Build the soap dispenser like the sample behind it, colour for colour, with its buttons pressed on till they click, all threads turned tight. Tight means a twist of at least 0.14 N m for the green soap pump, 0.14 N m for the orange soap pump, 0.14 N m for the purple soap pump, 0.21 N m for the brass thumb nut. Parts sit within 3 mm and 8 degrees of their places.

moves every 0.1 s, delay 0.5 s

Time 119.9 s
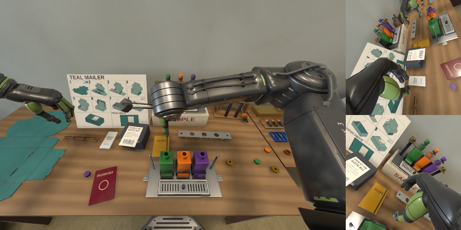C544 R495585323502600500501500600062t515508625i524585625m507586626r490540566l479539560e571533305 L401574321500600500411500453014t515468624i523439626m507439625r490460566l479461559e367552242 E500543

hold
hold
hold
R507495503500502500500t500507500i500493500m500493500
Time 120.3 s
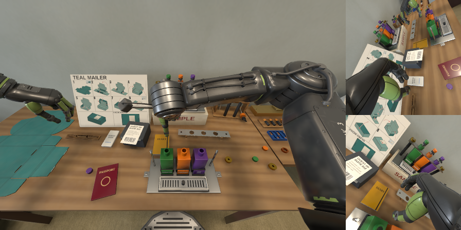C543 R495584325502600501500499600062t515508625i524585625m507586626r490540566l479539560e571534309 L401573323500600501412501453014t515468624i523439626m507439625r490460566l479461559e368552247 E500543

R515491510500506500500t500512500i500488500m500488500
R528491519501511500500t500501500i499500500m500499500
R541495526501516500500t500510499i499496500m500495499r500500499l500501499
R548499531501520500500t500503500i500496500r500501500
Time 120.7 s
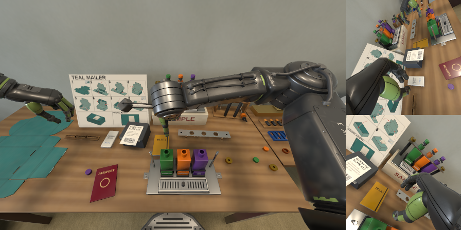C544 R495584325502600501501499600062t515508625i524585625m507586626r490540566l479539560e571533308 L401573323500600501412501453014t515468624i523439626m507439625r490460566l479461559e367552246 E500543

R551502533501521500500t500504500i500495500m500495500r500500501e525504492
R551503534501520500500t500509499i500495499m500495499r500500499e523503491
R551504534501521499500t501522495i499490498m499490497r500500497l500500498e521504492
R550505534501521499500t500499500i500501500m500501500r499500500l500499501
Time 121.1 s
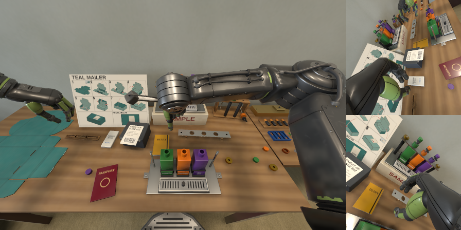C544 R499582328502600501507499600046t515516625i524577626m507577626r490540566l479539560e576533307 L401573323500600501412501453014t515468624i523439626m507439625r490460566l479461559e368552246 E500543

R550506534502521499500i500504501r500500501
R551507533502521500500r500500502
R551507533501520500500
R551507534501520499500t500498500e502505500
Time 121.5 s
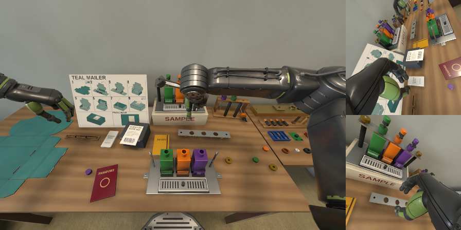C544 R520582342502600501536498593039t515520624i524574626m507574625r490540566l479540559e587535303 L401573323500600501412501453014t515468624i523439626m507439625r490460566l479461559e367552246 E500543

R550508534502521499500e497503502 L501499499
R549509533502521500500
R549511533501520500500
R547512532501519499500
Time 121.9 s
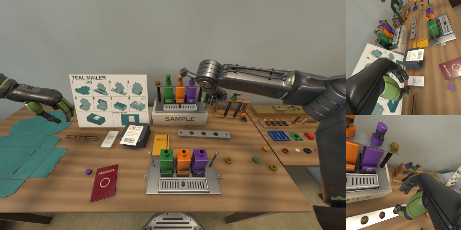C544 R545585359503600502566497575037t515522624i523574626m507574625r490540566l478539560e594539300 L401573323500600501412501453014t515468624i523439626m507439625r490460566l479461559e367552246 E500543

R542514529502517499500
R530514520502512499500
R517512511501507499500
R507507504501503500500
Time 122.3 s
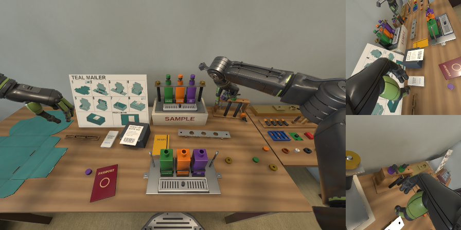C544 R568589374504600501586496550039t515520624i523574626m507574625r490540566l478539560e593541301 L400573323500600501412501453014t515468624i523439626m507439625r490460566l479461559e367552246 E500543

R501502501
hold
R500499499
hold
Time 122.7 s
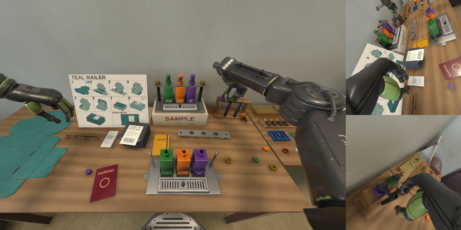C544 R585595385505600501596495529039t515520624i523574626m507574625r490540566l478539560e585547306 L400573323500600501412501453014t515468624i523439626m507439625r490460566l479461559e367552246 E500543

hold
R500506499t500505500i500494499m500496500
R500513499
R501515499i500495500m500496500
R502513499t500504500i500497500m500496500
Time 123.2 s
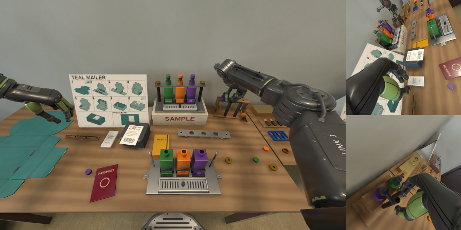C544 R587598387505600502597494525039t515520624i523574626m507574625r490540566l478539560e583548307 L400573323500600501412501453014t515468624i523439626m507439625r490460566l479461559e367552246 E500543

R501508499i500497500m500496500
R501502499t500503500i500496500m500496500
Rt500504500i500496500m500496500
Ri500496500m500496500
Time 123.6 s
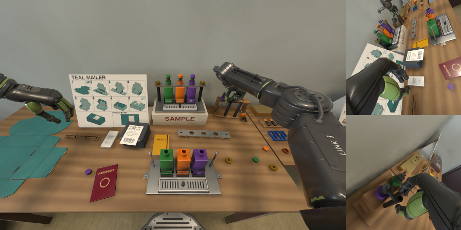C544 R587601387506600502597494525030t515524624i523569625m507571625r490540566l478539560e583550307 L400573323500600501412501453014t515468624i523439626m507439625r490460566l479461559e367552246 E500543

Rt500504500i500496500m500496500
Rt500504500i500496500m500496500
Rt500504500i500496500m500496500
Rt500504500i500496500m500496500
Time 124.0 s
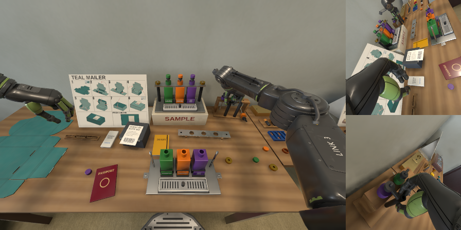C544 R587605388506600502597494525022t515528624i523565625m507566625r490540566l478539560e583552307 L401573323500600501411501453014t515468624i523439626m507439625r490460566l479461559e367552246 E500543

Rt499500500i500499500m499500500
Rt500509497i500497498m499497498r500500499l500501499
Rt502517494i499493497m499493496r500500497l501500497
Rt503522491i498490496m500490495l501500497
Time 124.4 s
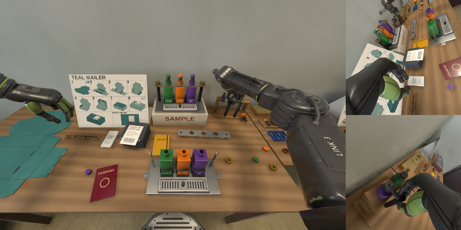C544 R587605388506600502597494525013t515532624i523560625m507561625r490540566l478539560e583552307 L400573323500600501412501453014t515468624i523439626m507439625r490460566l479461559e367552246 E500543

R501498499r500500497l501501497
R501490498t502519493m500490496r500500497l501501497
R500481498i498489496r500500497e498487501
R500475499r500500497l500500498
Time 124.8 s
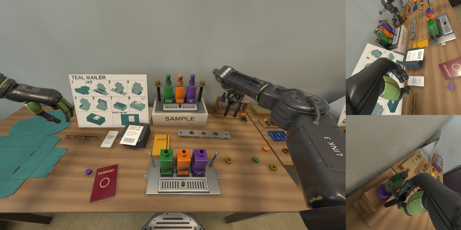C544 R587604388506600502597494525010t515534624i524558625m506560625r490540566l478539559e583552307 L400573323500600501412501453014t515468624i523439626m507439625r490460566l479461559e367552246 E500543

R498473497r500500497l500500498
R490475489499496500500
R479478481499492500500r500501498l500501498
R468480472500488500500
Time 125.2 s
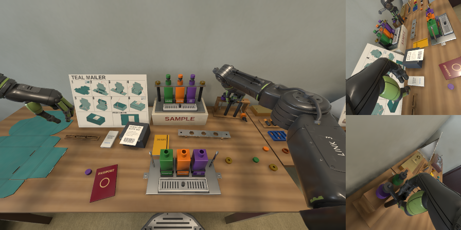C544 R587602387505600502597494525008t516536623i524558625m506559625r490540561l479540555e584551306 L400573323500600501412501453014t515468624i523439626m507439625r490460566l479461559e367552246 E500543

R459481466500485500500
R455482462500484500500r499501499l500501499e514488490
R453484462500484501500e507486493
R453485462499483501500
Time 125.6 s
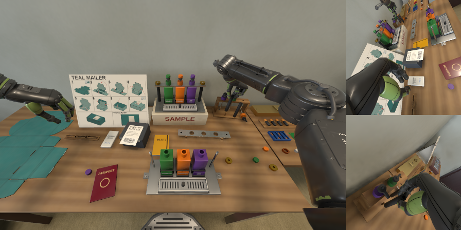C544 R584592384506600501596494529008t516536624i524558625m506559625r490540558l479540553e585545305 L400574323500600501412501453014t515468624i523439626m507439625r490460566l479461559e367552245 E500543

R453485462499483500500r500502499e497481496
R453486461499483500500e492471495
R453487461499483501500e487472497
R453487461499483501500e484472497
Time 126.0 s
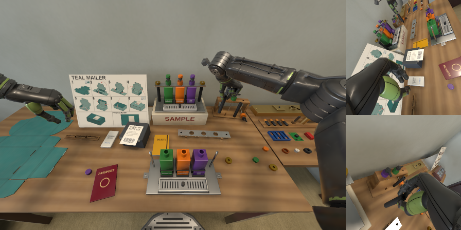C544 R565584370506600504587493549007t516536624i524558625m506559625r490541557l478541551e593539301 L400573323500600501412501453014t515468624i523439626m507439625r490460566l479461559e367552246 E500543

R453487461499483501500e481474498
R454488462499483500500e479482501
R453488462500483500500e476486503
R453488462500483501500e473487503
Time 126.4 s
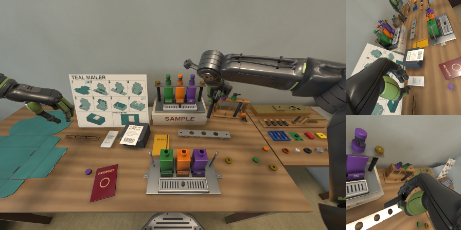C544 R544577354505600504571493570007t516536624i524558625m506559625r490543556l478542551e592530298 L401573323500600501411501453014t515468624i523439626m507439625r490460566l479461559e367552246 E500543

R453489462499483501500e471487503
R453490461499483500500
R453490461500483500500
R454492462500483501500
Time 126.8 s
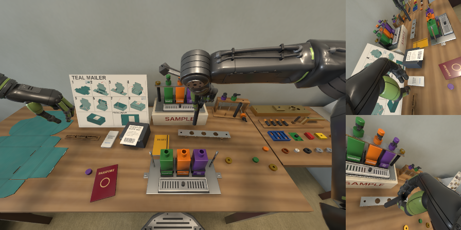C544 R523572338503600505551494586007t516536624i524558625m506559625r490543556l478542551e585520298 L401573323500600501412501453014t515468624i523439626m507439625r490460566l479461559e367552246 E500543

R456493463499484501500
R462498468499486501500
R470503475500489501500
R483507485500493501500e483499499
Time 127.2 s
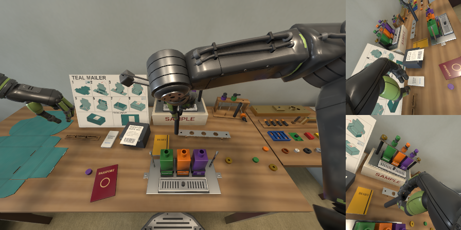C544 R501568321502600506527494596007t516536624i524558625m506559625r490543556l478542551e572514299 L401574323500600501412501453014t515468624i523439626m507439625r490460566l479461559e367552246 E500543

R495509494
R501507498
hold
hold
